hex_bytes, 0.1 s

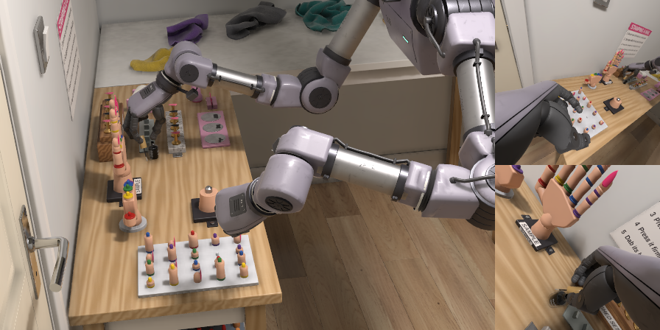R -291 884 1819, -12 98 17, -93 -5 -37, 21, tips 15 29 124, 22 62 125, 5 66 126, -12 42 58, -28 39 52. L -35 767 1259, 20 69 70, 98 -16 -13, 23, tips 15 -20 125, 23 -73 125, 5 -43 74, -11 -40 66, -27 -38 59. Base. Camera 949, -2 47 88, 100 5 0

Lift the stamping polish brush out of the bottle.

800800800800800800B2A8008008008008008008007EC8038027F482D8027F8813800800800800800800C09800800800800800800800800800800800800800800800800800800
